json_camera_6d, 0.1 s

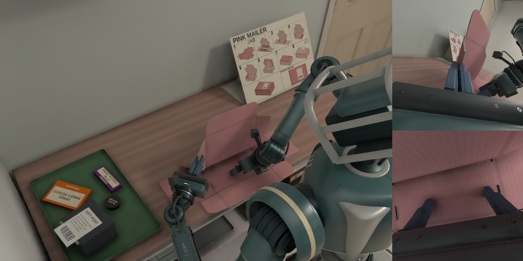R 174 128 1343, -28 30 91, 86 -35 37, 100. L 13 93 1229, 36 -78 51, 92 20 -35, 3. Base. Camera 1021, 0 -74 -68
{"right": {"position": [0.174, 0.128, 1.343], "rotation": [-0.432, -0.887, 0.164, 0.859, -0.349, 0.375], "gripper": 0.100}, "left": {"position": [0.013, 0.093, 1.229], "rotation": [-0.172, -0.590, -0.789, 0.917, 0.197, -0.348], "gripper": 0.003}, "base": [0.000, 0.000, 0.000]}

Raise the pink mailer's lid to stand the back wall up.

{"right": {"position": [0.174, 0.137, 1.354], "rotation": [-0.428, -0.883, 0.194, 0.866, -0.340, 0.366], "gripper": 0.100}, "left": {"position": [0.006, 0.109, 1.243], "rotation": [-0.198, -0.635, -0.747, 0.921, 0.141, -0.364], "gripper": 0.000}, "base": [0.000, 0.000, 0.000]}
